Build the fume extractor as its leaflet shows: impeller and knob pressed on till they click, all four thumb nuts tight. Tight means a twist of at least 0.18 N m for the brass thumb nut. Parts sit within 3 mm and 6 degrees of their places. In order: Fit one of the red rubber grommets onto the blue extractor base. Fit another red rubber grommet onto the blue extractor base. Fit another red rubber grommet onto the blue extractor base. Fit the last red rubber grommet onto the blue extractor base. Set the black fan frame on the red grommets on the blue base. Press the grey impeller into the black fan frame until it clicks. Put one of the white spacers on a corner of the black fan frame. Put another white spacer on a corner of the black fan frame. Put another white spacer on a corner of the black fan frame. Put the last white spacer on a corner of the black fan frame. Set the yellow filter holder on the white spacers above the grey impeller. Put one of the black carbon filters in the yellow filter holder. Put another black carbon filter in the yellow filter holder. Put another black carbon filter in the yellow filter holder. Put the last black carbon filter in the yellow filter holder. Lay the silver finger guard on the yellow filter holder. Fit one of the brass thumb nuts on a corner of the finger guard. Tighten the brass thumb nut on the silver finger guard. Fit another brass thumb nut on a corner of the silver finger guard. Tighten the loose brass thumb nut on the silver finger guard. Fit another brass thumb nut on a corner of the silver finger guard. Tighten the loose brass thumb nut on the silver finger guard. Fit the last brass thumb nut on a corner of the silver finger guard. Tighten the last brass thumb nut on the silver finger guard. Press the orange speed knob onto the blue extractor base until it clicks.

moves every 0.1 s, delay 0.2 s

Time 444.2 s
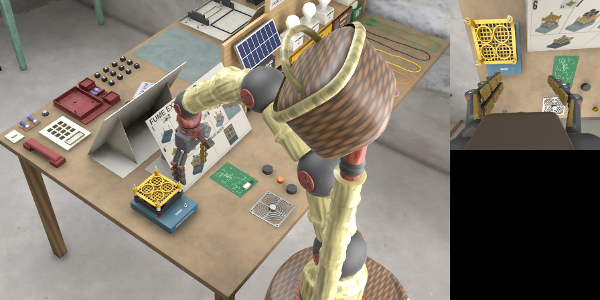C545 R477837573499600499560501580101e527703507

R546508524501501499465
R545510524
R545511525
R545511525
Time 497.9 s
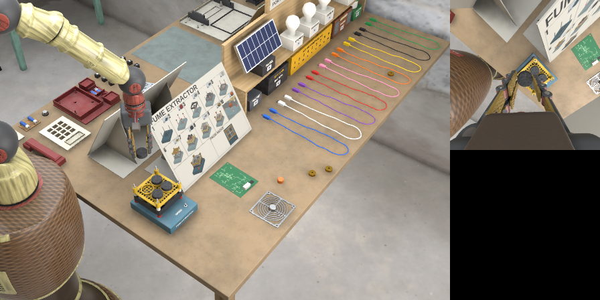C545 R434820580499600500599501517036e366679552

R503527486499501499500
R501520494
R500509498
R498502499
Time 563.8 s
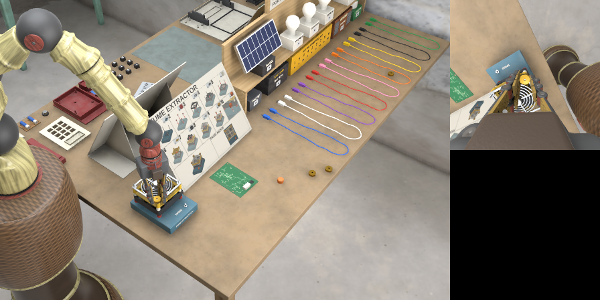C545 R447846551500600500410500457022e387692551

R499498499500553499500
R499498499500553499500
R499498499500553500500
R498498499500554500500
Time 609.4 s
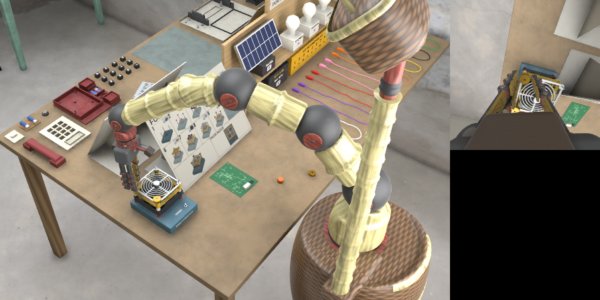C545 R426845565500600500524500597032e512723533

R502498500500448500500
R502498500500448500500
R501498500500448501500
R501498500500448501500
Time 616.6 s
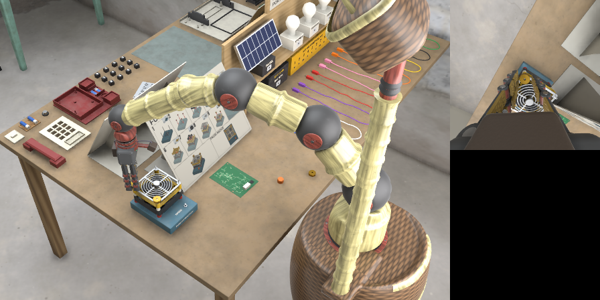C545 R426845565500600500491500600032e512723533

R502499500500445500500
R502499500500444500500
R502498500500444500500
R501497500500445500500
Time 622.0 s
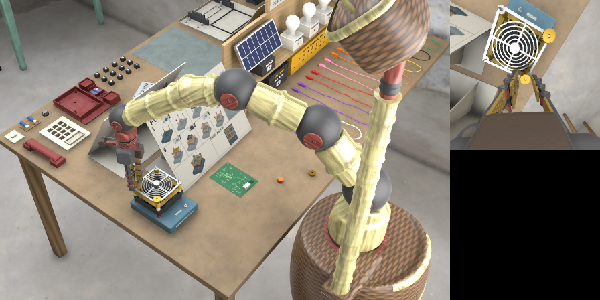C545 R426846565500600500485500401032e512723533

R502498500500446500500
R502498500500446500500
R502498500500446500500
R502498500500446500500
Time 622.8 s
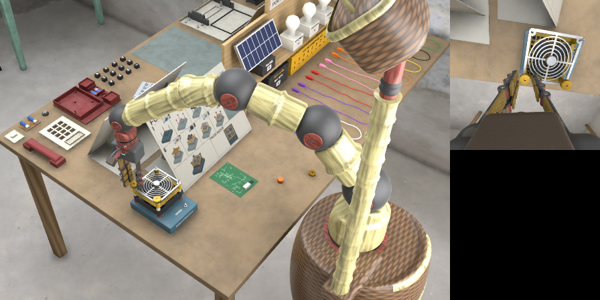C545 R426846565500600500594500465032e512723533

R502498500500446500500
R502498500500445500500
R501498500500445500500
R501499500500446500500
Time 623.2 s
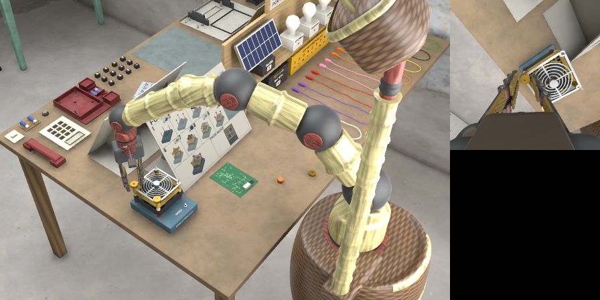C545 R426846565500600500594500535032e512723533

R501499500500446500500
R502498500500446500500
R502498500500446500500
R502498500500445500500
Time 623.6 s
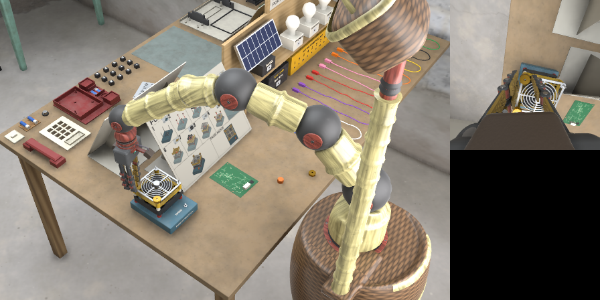C545 R426846565500600500529500596032e512723533

R502498501500445500500
R501498501500446500500
R501498500500446500500
R502498499500445500500
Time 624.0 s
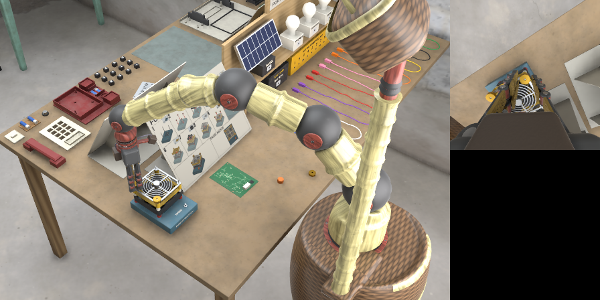C545 R426846565500600500449500586032e512723534

R502498500500445500500
R502499500500446500500
R501499500500446500500
R501498500500446500500
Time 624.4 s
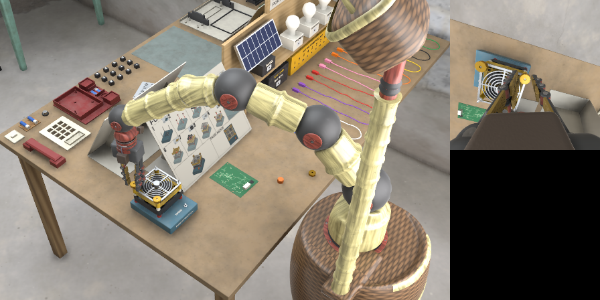C545 R426846565500600500405500532032e512723534

R502498500500446500500
R502498500500449501500
R502498500500468501500
R502497500500489500500
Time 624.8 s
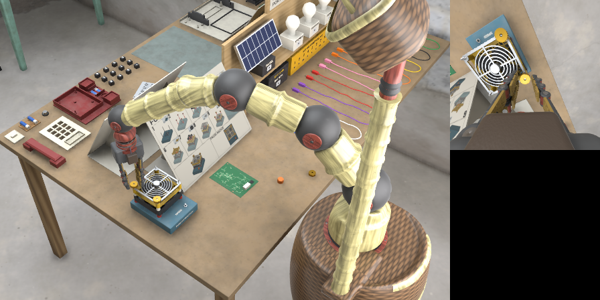C545 R426846565501600500417501444032e512723533

hold
R501498500500500500478
hold
hold
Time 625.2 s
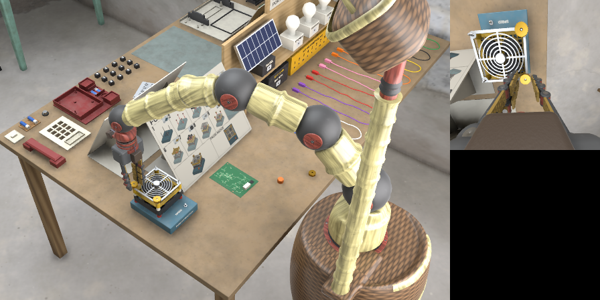C545 R426846565500600500437500423032e512723533

hold
hold
hold
hold
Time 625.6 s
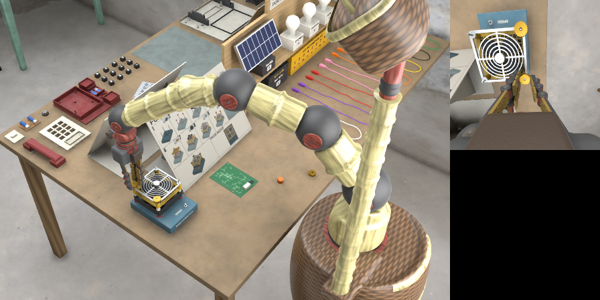C545 R426846565500600500437500423023e512723533

hold
R502498501500504500500
R502498501500522500500
R502498501500542500500
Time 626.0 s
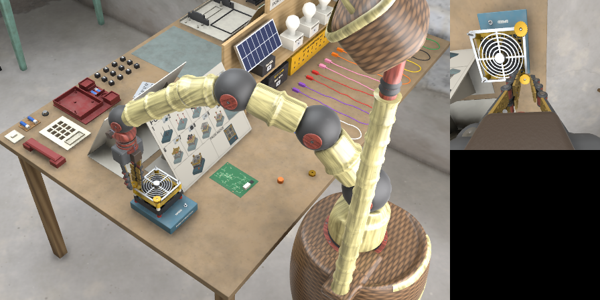C545 R426846565500600500436500423022e512723533

R502498501500552500500
R502498500500553500500
R502498500500553500500
R502498500500553500500
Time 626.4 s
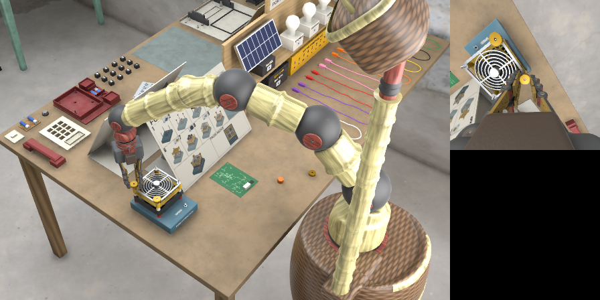C545 R426846565500600500407500464022e512723533

R502498500500553500500
R502498500500553500500
R502498500500553500500
R502498500500553500500
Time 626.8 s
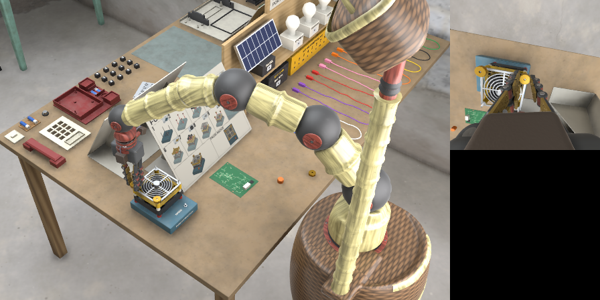C545 R426846565500600500414500551022e512723534

R502498500501553500500
R502498500501553500500
R501498500500553500500
R501498500500553501500
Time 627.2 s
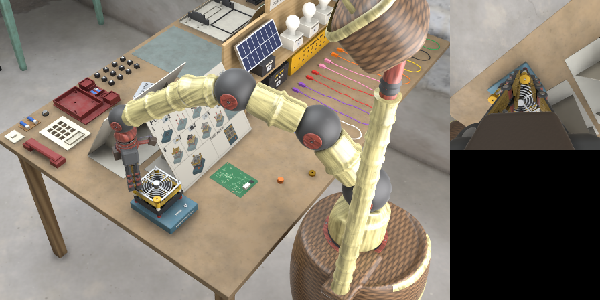C545 R426846565500600500476500597022e512723534

R501498500500553501500
R501498501500553500500
R501498501500553500500
R501498501500553500500
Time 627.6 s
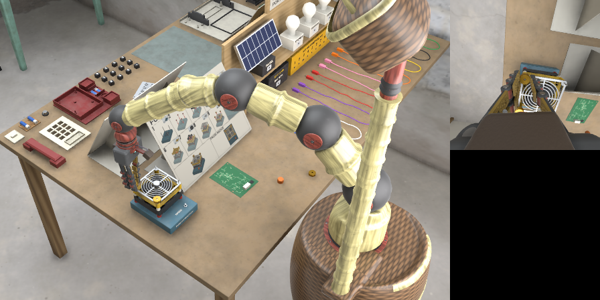C545 R426846565500600500544500590022e512723534

R501498501501553500500
R501498501501553500500
R501498501501554501500
R502498501500554501500
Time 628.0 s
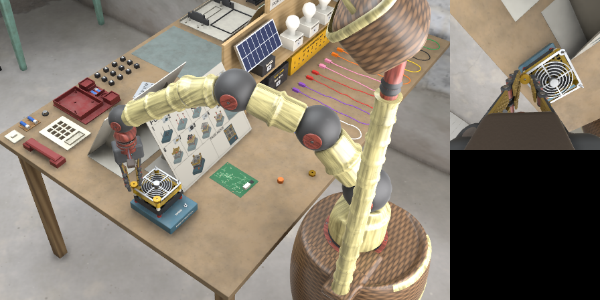C545 R426846565501600500597499522023e512724534

R502498501500554501500
R502498502500554500500
R502498501500555500500
R501498501501555500500
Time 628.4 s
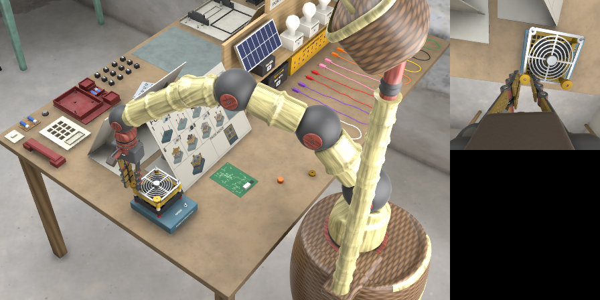C545 R426846565500600500584500447023e512723534

R501498501501554500500
R502498501501550500500
R502498501500532501500
R501498501500512501500
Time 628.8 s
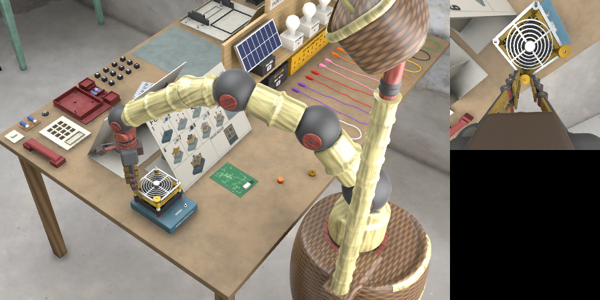C545 R426846565501600500521500402023e512723534

hold
hold
R502498501501509500500
R502498501501516500500
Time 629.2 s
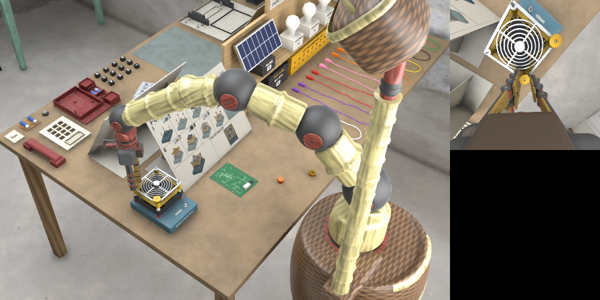C545 R426846565500600499502499400022e512723534

R502498501500512500500
hold
hold
R502497501500500500514
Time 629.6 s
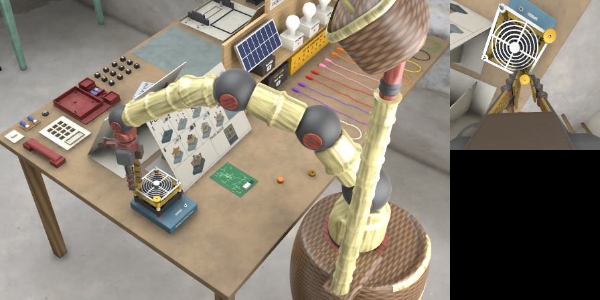C545 R426846565500600500487500401022e512723534

hold
hold
hold
hold
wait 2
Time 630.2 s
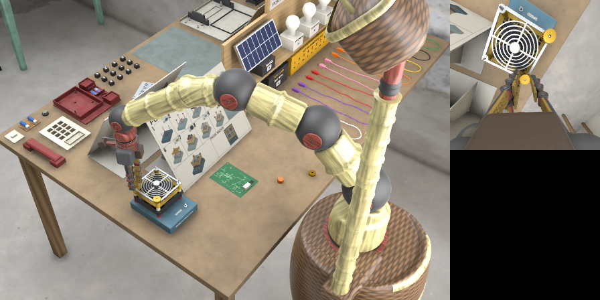C545 R426846565500600500487500401027e512723534

hold
hold
hold
hold
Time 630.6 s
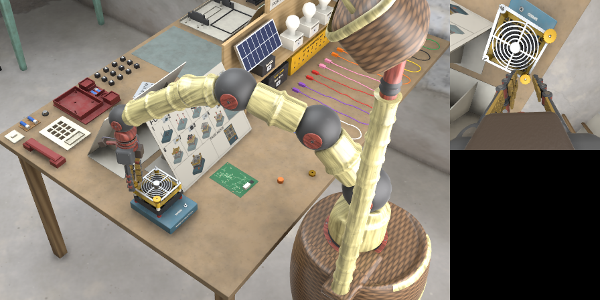C545 R426846565500600500487500401037e512723534

R502489500
R505479501
R514472503500498500500
R526474506500494500500
R540484510500491500500
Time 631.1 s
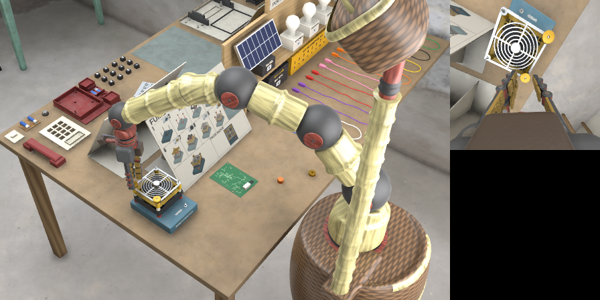C545 R426842565500600500487500401037e513721533

R550495513500489500500
R554501514500488499500
R553501514500488499500
R553501513500488499500
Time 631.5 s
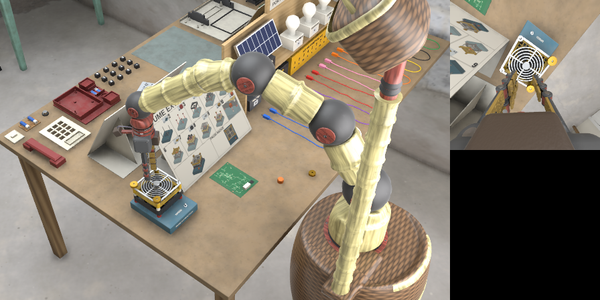C545 R442836569499600500499500400037e524709534

R554501513500487499500
R554502513500487499500
R554503514500488500500
R554504514500488499500
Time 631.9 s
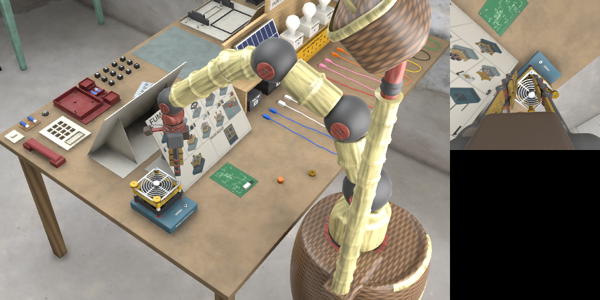C545 R462837575500600500515500401037e537701536

R554505514500488499500
R553506513500488499500
R553506513500488499500
R554506513500488499500
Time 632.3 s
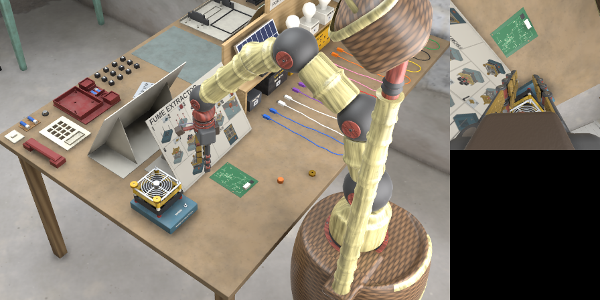C545 R488839582499600500535500407036e548696538

R554506514500488499500
R553506514501488499500
R553506514501488499500
R553506513500488499500
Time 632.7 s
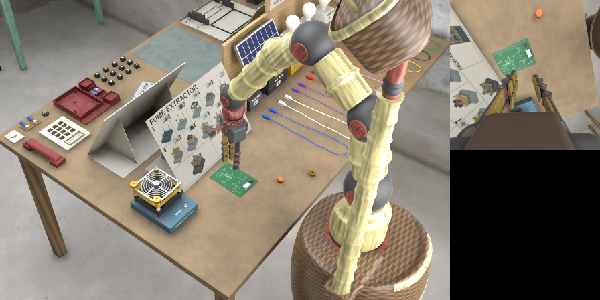C545 R511843588499600499552500415037e559693541

R553506513500488499500
R553506513501488499500
R553506513501488499500
R553506514500488499500
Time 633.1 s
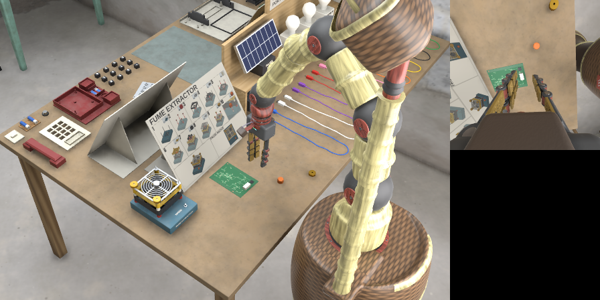C545 R533846594499600499567500425036e569692544

R553506514500488499500
R553507513501488499500
R552507513501488499500
R549506512501489499500
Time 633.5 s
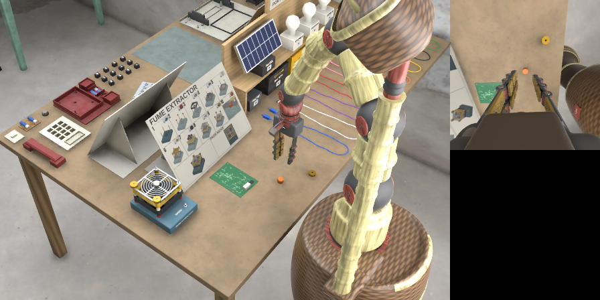C545 R556849600499600499579500439037e579692548

R544506511500490498500
R530510507500493498500
R516513504501496499500
R506509501
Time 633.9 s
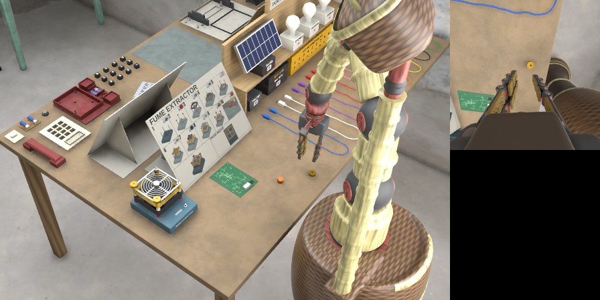C545 R577853606499600499588501453037e589694553

hold
hold
hold
hold
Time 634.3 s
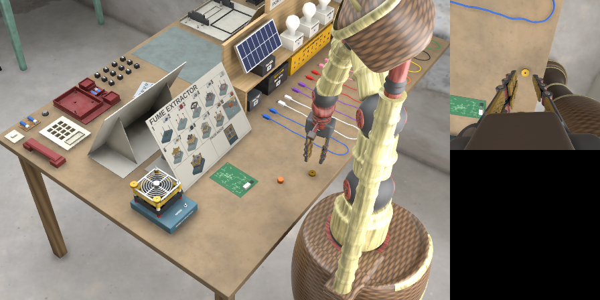C545 R582857607499600500590500456037e590696557

hold
R499499499
R498499498
hold
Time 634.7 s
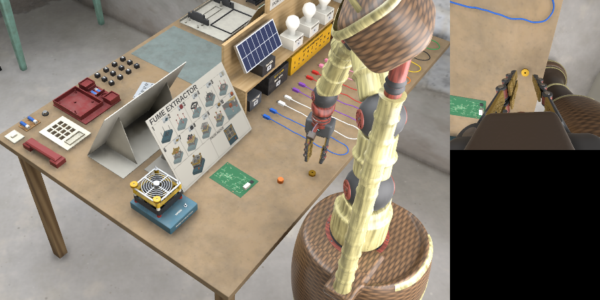C545 R582857607500600500590500456037e590696556

hold
hold
R501506498
R501514497
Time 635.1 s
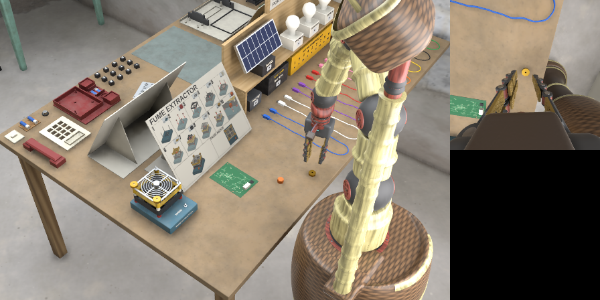C545 R581857607500600500590500456037e590696556

R500523496
R500526497
R500525497
R500520497
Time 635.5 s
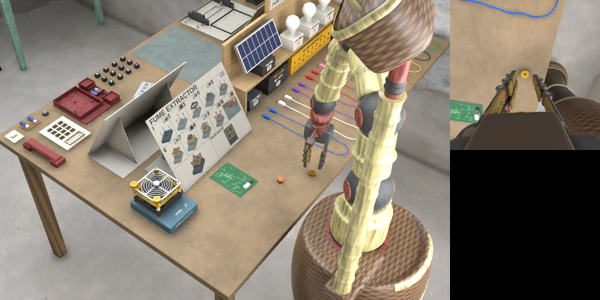C545 R581865606500600500590500456037e589700561

R500513498
R500507499
R500503498
hold
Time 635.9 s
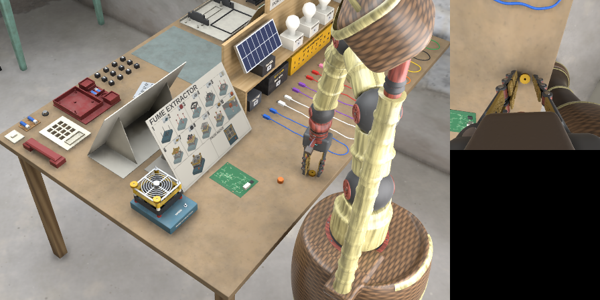C545 R581873606500600500590500456036e588707567

hold
hold
R501498499500500500474
hold
hold
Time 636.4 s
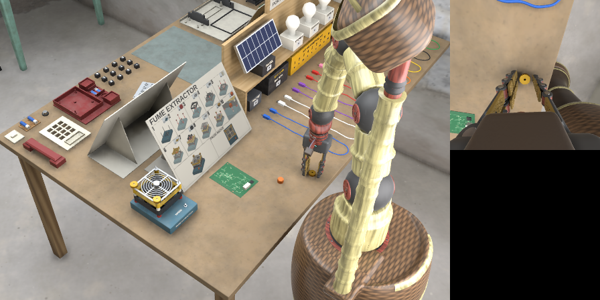C545 R581874606500600500590500456036e588708567

hold
hold
hold
hold
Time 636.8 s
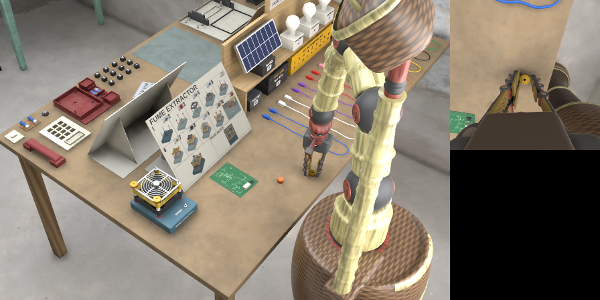C545 R581874606500600500590500456025e588708567

hold
hold
hold
R498489499
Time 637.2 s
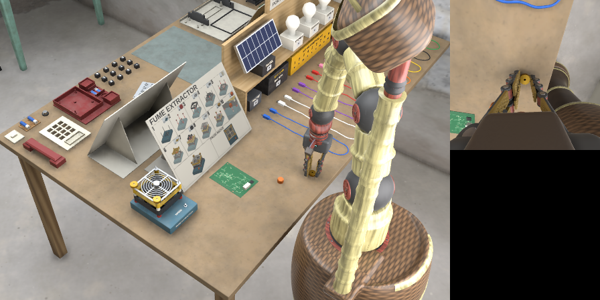C545 R581874606500600500590500456022e588708567

R494479498500499500500
R486474497500494500500
R476476495500488500500
R466479495500484500500
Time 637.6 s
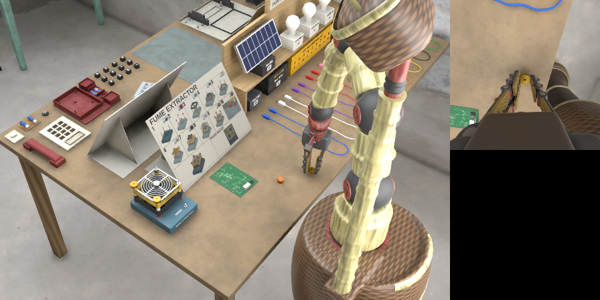C545 R579869605500600500591500458022e588705564

R459483494500482500500
R457484493499481500500
R457483493499481501500
R457483493500481501500
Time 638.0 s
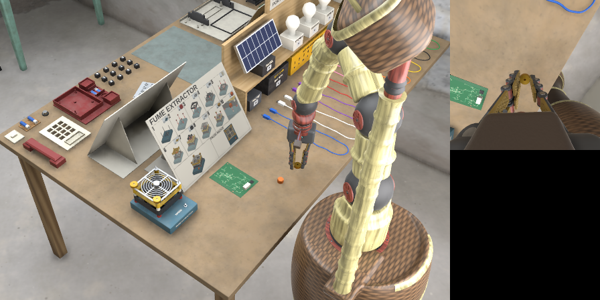C545 R564861603501600500598499481022e581699557

R458484493500481501500
R457484493499481501500
R457484493499481501500
R457484494500481501500
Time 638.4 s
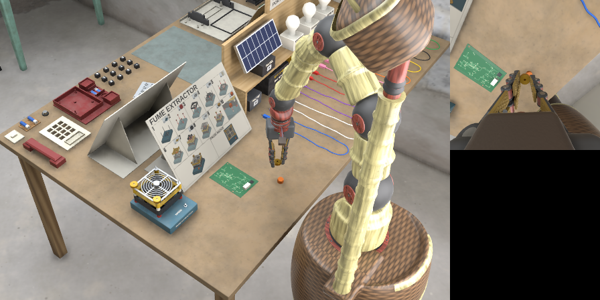C545 R545854600501600501600499510022e572696552

R457484494500481501500
R457484493499481501500
R457484493499481501500
R457484494500481501500
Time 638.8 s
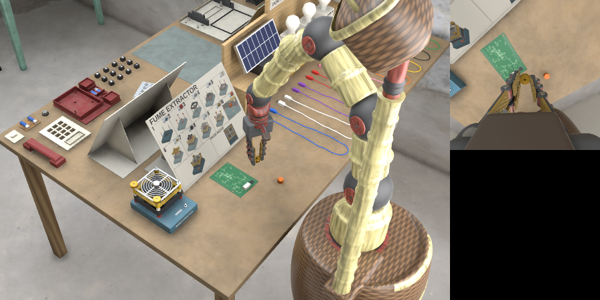C545 R526848598501600500593499538022e565695547

R457484494500481501500
R457484495500481501500
R458484494499481501500
R458484494499481501500
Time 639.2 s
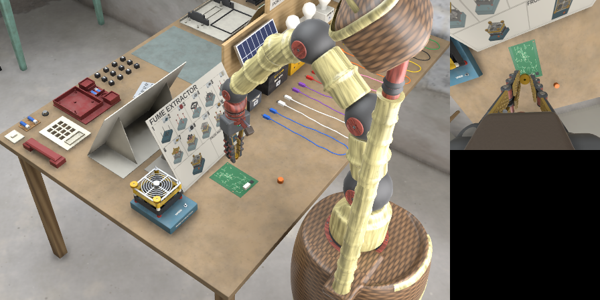C545 R507841595501600501578499562022e558694544

R458483494500481501500
R458484494500482501500
R458484494500482501500
R458484494500481501500
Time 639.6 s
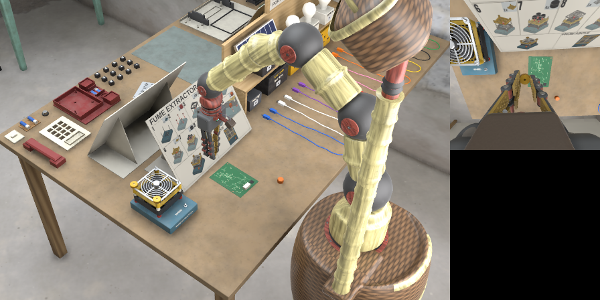C545 R489835592501600500557499582022e550696542

R459484494500481500500
R459484494500481500500
R458484494499481501500
R458483495499481501500
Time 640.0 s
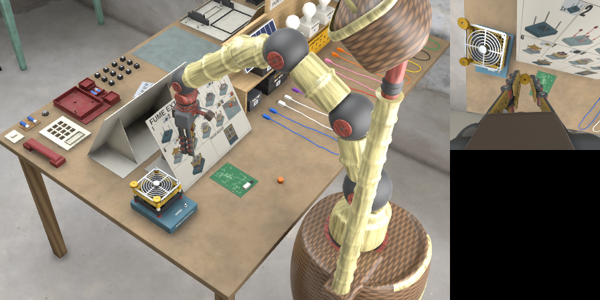C545 R470828589501600500532499595022e542698540

R460484495500482501500
R462488495500483501500
R466493495500484501500
R478504496500489501500
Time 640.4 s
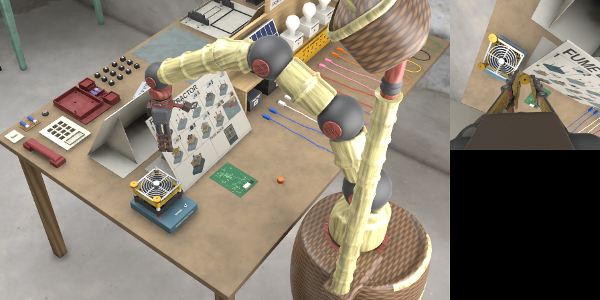C545 R451822587501600500504500600022e533703540

R489514498500494501500
R497519499
R501516500
R502509500
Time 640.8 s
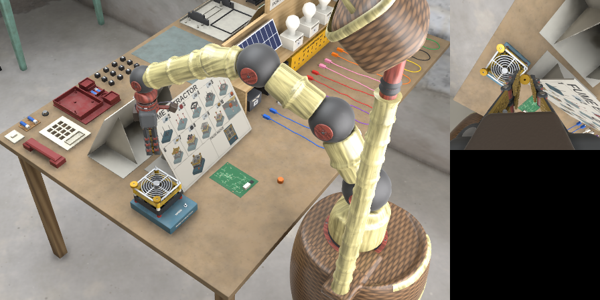C545 R442825585501600500490500599022e526709540

hold
hold
hold
hold
